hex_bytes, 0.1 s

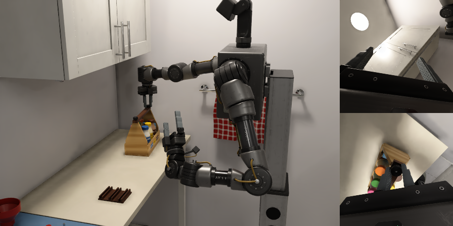R -143 596 2241, 0 100 0, 89 0 45, 25. L 1 445 1439, -9 -77 64, -39 62 68, 110. Base. Camera 824, 0 28 96, 100 1 0

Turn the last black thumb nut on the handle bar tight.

8008008008037FF88DFF1800800800800800800000800800800
